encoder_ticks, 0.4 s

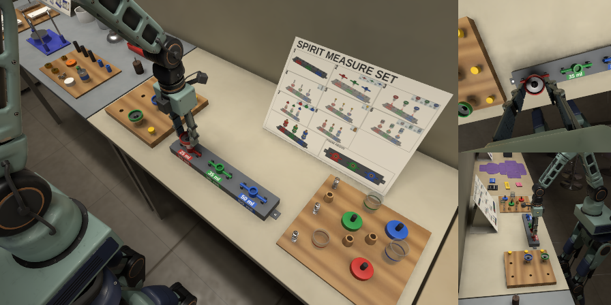R joints -2 25 -3 122 2 32 5, 434 -5 952, 0 0 -100, -14 -99 0, 48. Torso joints 422. Base. Camera 49 -462 1587, 49 38 -78, 55 -83 -6
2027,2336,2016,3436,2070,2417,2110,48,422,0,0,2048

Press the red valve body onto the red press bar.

2026,2337,2016,3436,2070,2418,2110,60,422,0,0,2048
